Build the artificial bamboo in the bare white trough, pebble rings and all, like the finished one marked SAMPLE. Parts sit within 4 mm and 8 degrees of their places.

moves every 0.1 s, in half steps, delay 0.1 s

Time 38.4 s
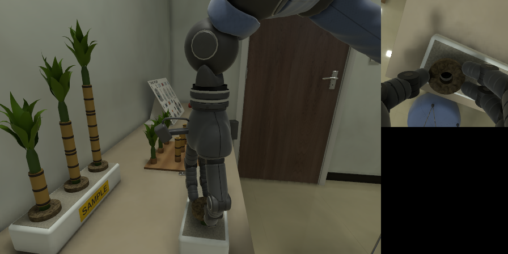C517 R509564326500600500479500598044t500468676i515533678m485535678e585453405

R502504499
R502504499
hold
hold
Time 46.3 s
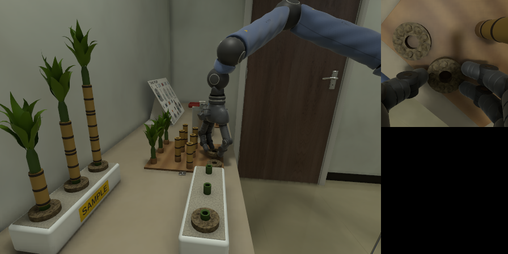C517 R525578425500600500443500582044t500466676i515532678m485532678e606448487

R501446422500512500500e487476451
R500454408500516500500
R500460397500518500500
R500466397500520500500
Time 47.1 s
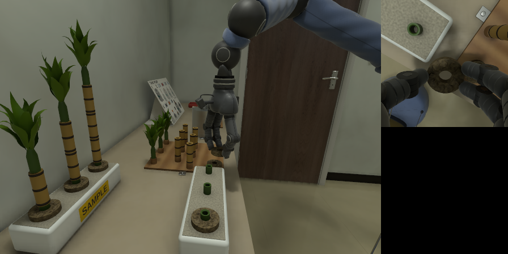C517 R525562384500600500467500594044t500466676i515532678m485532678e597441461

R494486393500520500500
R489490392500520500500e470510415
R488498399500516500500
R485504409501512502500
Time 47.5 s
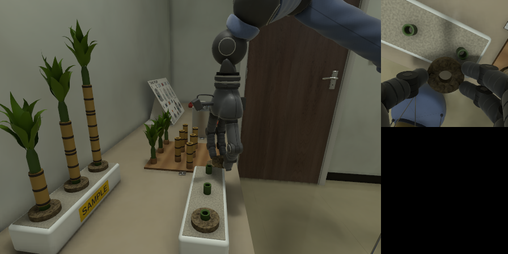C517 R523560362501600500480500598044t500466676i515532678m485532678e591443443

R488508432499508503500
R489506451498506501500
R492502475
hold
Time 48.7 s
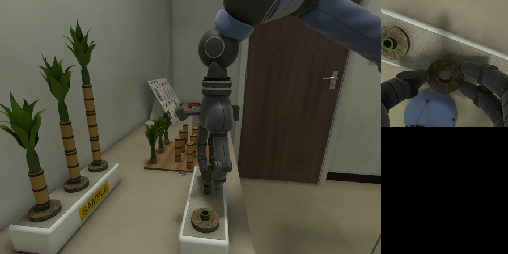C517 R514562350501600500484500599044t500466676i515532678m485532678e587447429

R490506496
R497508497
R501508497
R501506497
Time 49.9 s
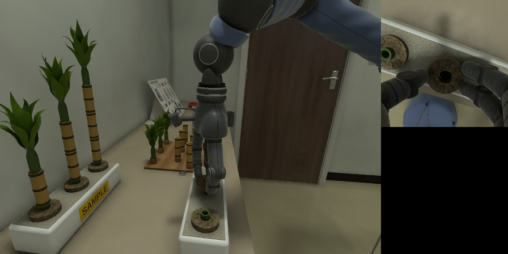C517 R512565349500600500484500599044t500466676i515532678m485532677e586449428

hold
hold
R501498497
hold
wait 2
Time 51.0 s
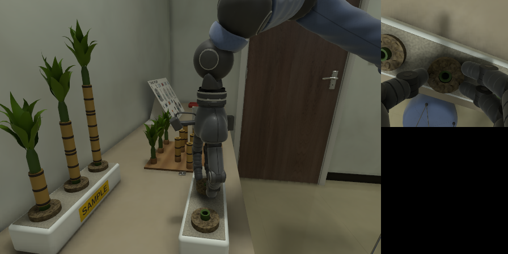C517 R512568350500600500484500599044t500466676i515532678m485532678e585451429

R501508497t500509498i500493499m500493499
Rt500503500i500498500m500498500
Rt500499500i500501500m500501500
Rt500498500i500502500m500502500
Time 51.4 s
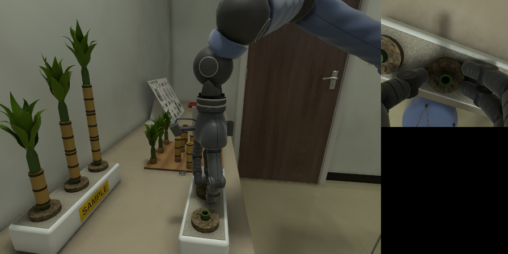C517 R512570350500600500484500599046t500465677i515534678m485533678e585452429

Rt500497500i500503500m500503500
Rt500496500i500504500m500504500
Rt500494500i500506500m500507500
Rm500505500
Rt500497500
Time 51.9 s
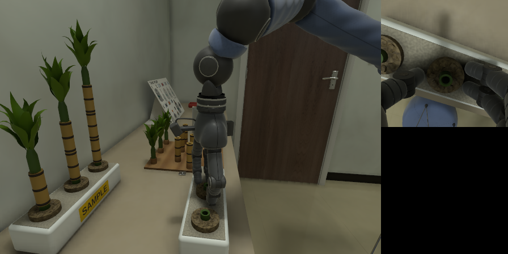C517 R512570350500600500484500599056t500460677i515538678m485538678e585452429

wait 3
R502494499
R502476499
R503458501
R505448513500502500500
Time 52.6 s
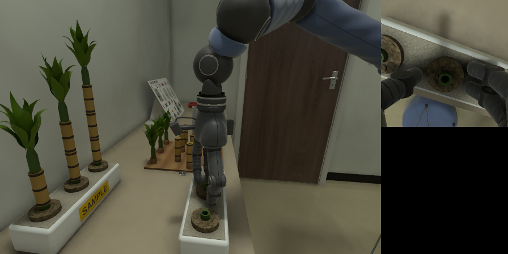C517 R512568350500600500484500599059t500458677i515540678m485540678e585451429

R510452530t500499500i500501500m500502500
R516464562500504500500
R524478587500506500500
R525494606499510498500
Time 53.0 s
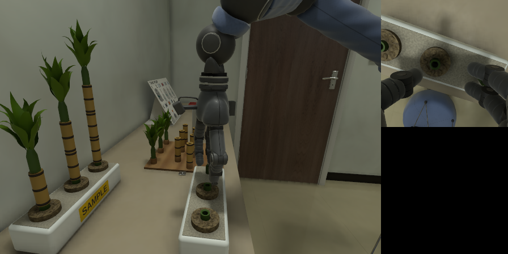C517 R515559359499600500487500599061t500458677i515541678m485541678e590444441

R525506611499510498500
R521516612502510499500e523504590
R521520608502510499500e525506585
R521522606502510499500e523512585
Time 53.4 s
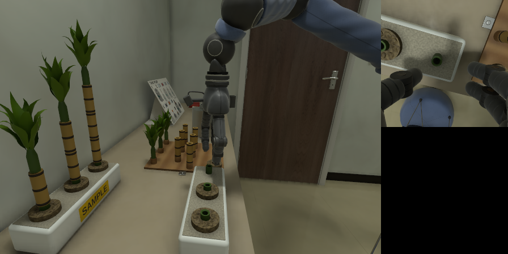C517 R519560380500600499493501600061t500458677i515541678m485542678e594444457

R519528607500508500500e523518585
R518538598500506500500
R516546582502506499500
R511546549
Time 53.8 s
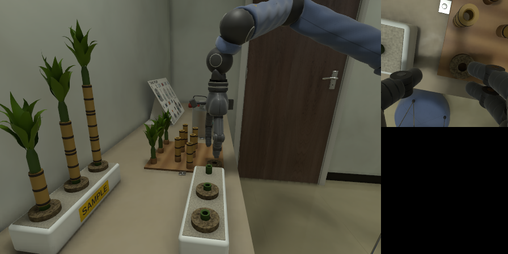C517 R522567402499600499499501600061t500457677i515541678m485542678e600447475

R504542522502502499500
R503526503
hold
hold
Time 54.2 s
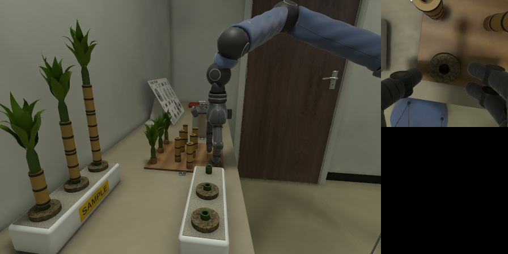C517 R523576409500600500501500600061t500457677i515541678m485542678e600452480

hold
R501516497
R503534497
R503542497500502500500
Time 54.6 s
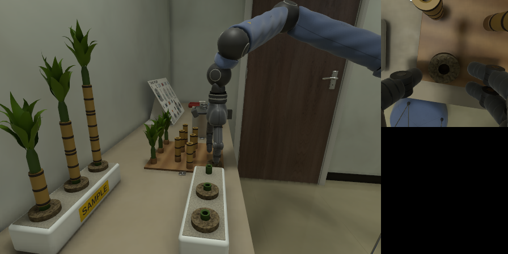C517 R524577409500600500501500600061t500457677i515541678m485542678e599452480

R501532497
R502516499
hold
hold
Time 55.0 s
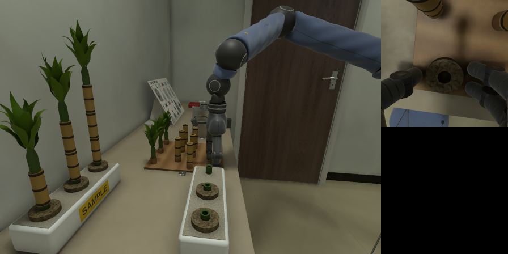C517 R524583409500600500502500600061t500457677i515541678m485542678e597456480

Rt500504500i500496500m500496500
Rt500505500
Ri500495500
Rt500505500i500495500m500495500
Rt500505500
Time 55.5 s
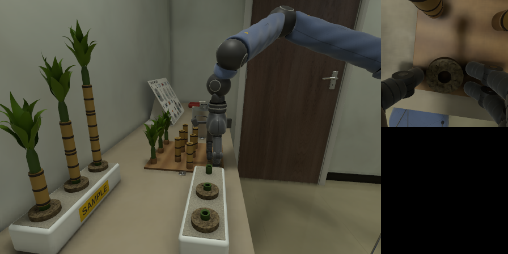C517 R524583409500600500502500600055t500461677i515538678m485539678e597457480

Rt500505500i500495500m500495500
Rt500505500i500496500m500496500
Rt500506500i500496500m500496500
Rt500501499i500501500m500496500
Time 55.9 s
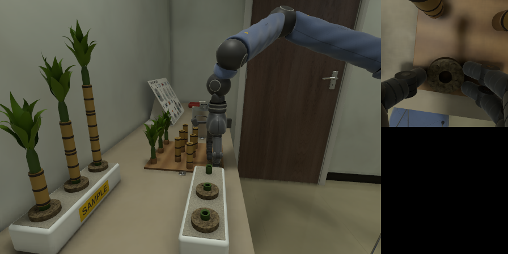C517 R524583409500600500502500600048t500464677i515534678m485535678e597457481

Rt500503499i500499500m500499500
Rt500507498i500495499m500496499
Rt500512497i500492498m500493498
Rt500514497i500491498m500492498
R503498497t500512497i500491498
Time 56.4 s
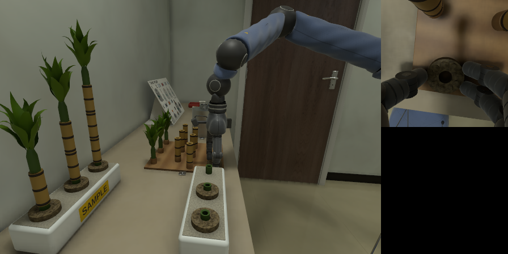C517 R524583409500600500502500600045t500465676i515533678m485533677e597457480

R504492499
R501478497i500491498
R502460495500498500500
R503444480
R502438462500496500500e502466471
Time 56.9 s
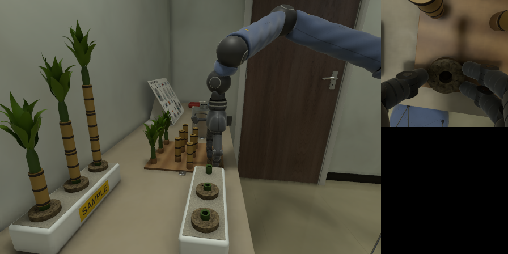C517 R524578408500600500501500600045t500466676i515533678m485533677e599453480

R500438440500494500500
R499442423500492500500
R501454411502492499500
R500464408502492499500
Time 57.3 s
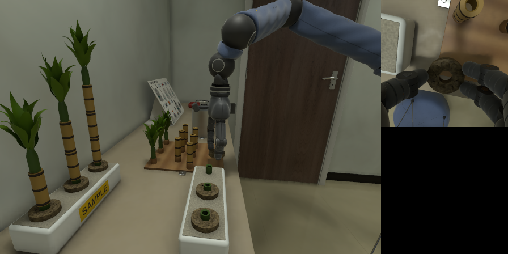C517 R524568398500600499497501600045t500466676i515533678m485533677e598447473

R501476411500492500500
R503484421
R499490438500496500500
R495492455
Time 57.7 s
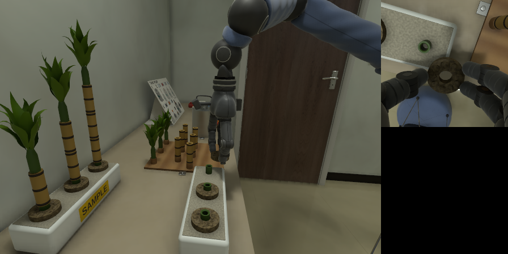C517 R524563380500600500492500600045t500466676i515533678m485533677e594445459

R496494474498498501500
hold
hold
hold
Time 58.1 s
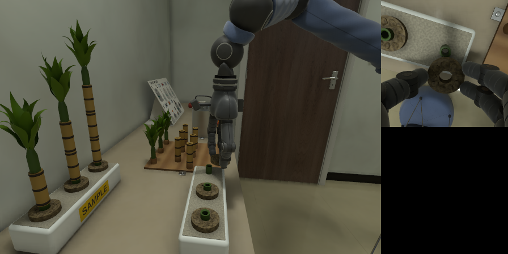C517 R523562374500600500491500600045t500466676i515533678m485533677e593445455

R494496496
R485494495
R476496494
R472500494
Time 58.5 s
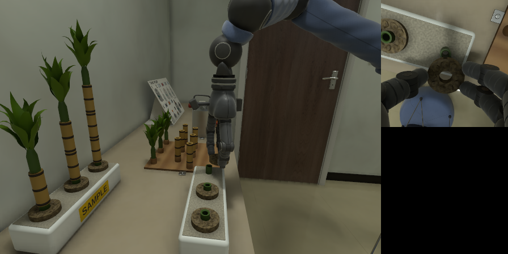C517 R521561374500600499491501600045t500466676i515533678m485533677e593445454

R474504493
R479506496
R490508497
R497508497
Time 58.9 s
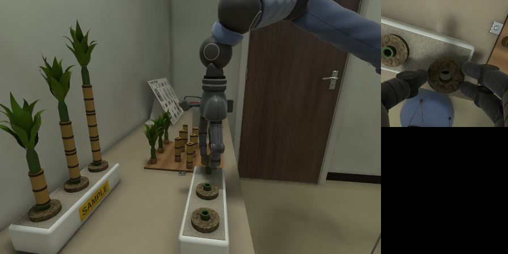C517 R515563373500600499491501600045t500466676i515533678m485533677e591447450

R501508497
R501506497
R502504499
R502502499
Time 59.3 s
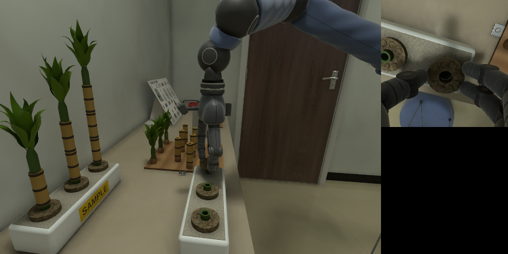C517 R515565373500600499491501600045t500466676i515533678m485533677e590448450

Re499500492
R501500497
hold
hold
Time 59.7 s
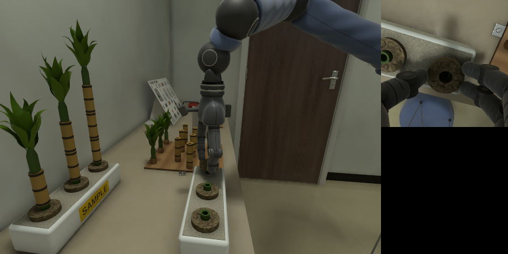C517 R515565373500600499491501600045t500466676i515533678m485533677e590447449

R502504499
R503510497
R501514497
R501514497
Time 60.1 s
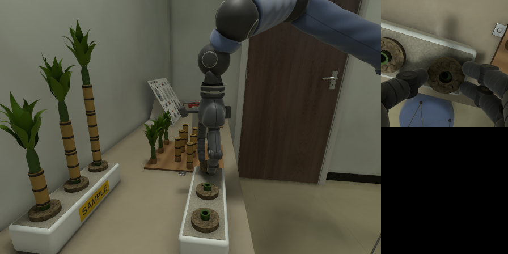C517 R515567373500600499491501600045t500466676i515533678m485533677e590448449

R501512497
R501508497t500508498i500493499m500494499
Rt500503500i500498500m500498500
Rt500499500i500501500m500501500
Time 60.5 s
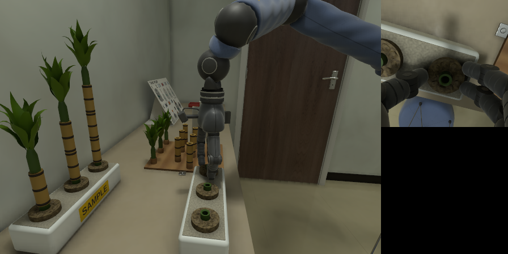C517 R515570373500600499491501600045t500466676i515533678m485533677e589450449

Rt500498500i500502500m500502500
Rt500497500i500503500m500503500
Rt500496500i500504500m500504500
Rt500495500i500504500m500505500
Ri500504500
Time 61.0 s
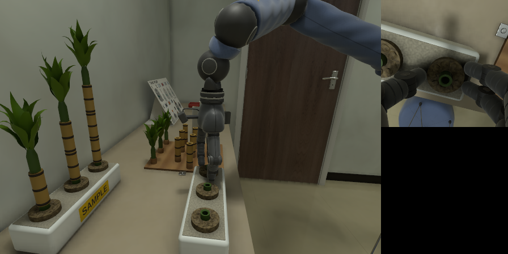C517 R515570372500600499491501600053t500462677i515537678m485537678e589450449

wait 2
Rt500499500
hold
R504494499
R504478499
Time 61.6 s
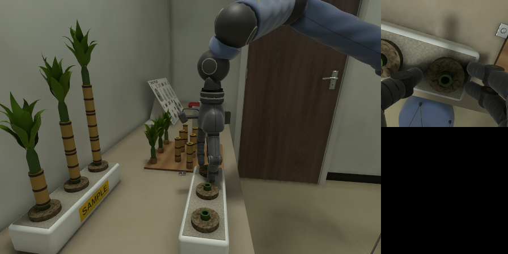C517 R515570373500600499491501600059t500458677i515540678m485540678e589450449

R502460499
R500442511500502506500
R496434527501504514500t500504500i500496500m500496500
R492436555500504522500t500512500i500488500m500488500
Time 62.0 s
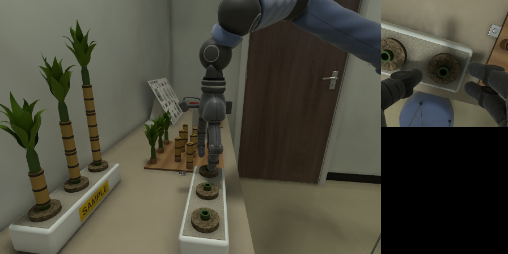C517 R515559375495600500492500600059t500459677i515540678m485540678e593444453

R488448578498506529500t500512500
R479470594498508533500t500501500i500499500m500499500
R472492597499508535500t500504499i500497500m500497500
R464520583500506532500t500504500i500497500m500497500
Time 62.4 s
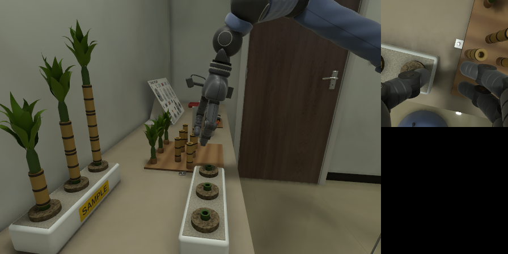C517 R511552391476597499496500600042t500467677i515532678m485531678e601440468

R462538567499506530500t500505499i500497499m500497499e515530565
R470554542499504524500t500507499i500494499m500495499
R481560523500504517500t500501500i500498500m500498500
R491554506t500502500
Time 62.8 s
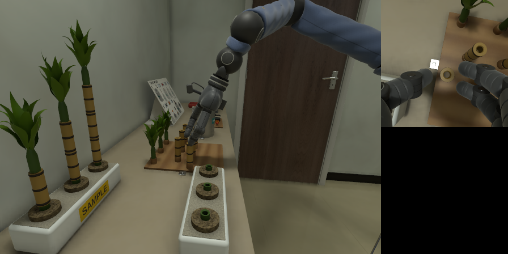C517 R502563404457591500500500600030t500474676i515527677m485527677e604447483

R499540498t500498501i500500501m500500501
R503520497
hold
hold
